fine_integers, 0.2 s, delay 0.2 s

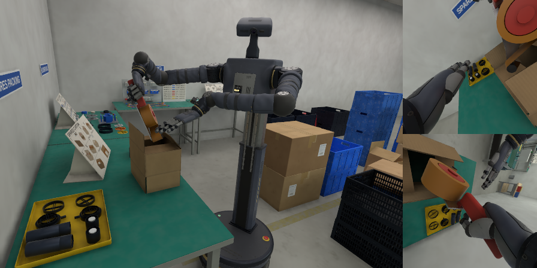R 641 -324 444, 70 -30 -65, -2 90 -43, 0, tips 41 63 102, 20 38 75, 5 40 73, -10 38 59, -22 38 54. L 559 -80 305, 21 -10 -97, -90 37 -23, 29, tips 55 -104 74, 26 -143 97, 4 -153 102, -17 -145 97, -40 -123 85. Base. Camera 1267 557 625, -77 -56 -30, -59 80 5
64074,-32393,44354,-2383,23255,-5180,0,4107,6333,10212,2006,3847,7533,539,4012,7330,-991,3751,5862,-2207,3772,5411,55938,-7999,30490,-16669,25016,-3042,2937,5550,-10369,7439,2631,-14298,9704,448,-15313,10197,-1736,-14496,9729,-3982,-12282,8531,0,0,0

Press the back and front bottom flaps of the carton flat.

59782,-36105,45648,-5727,21549,-6443,0,3375,7404,9694,2018,4267,5257,884,4207,5331,-996,3752,5904,-2134,3791,5402,55575,-14257,29025,-15702,25113,-4012,2900,5552,-10365,7441,2638,-14310,9691,407,-15320,10234,-1731,-14509,9714,-3954,-12324,8486,-16,0,3
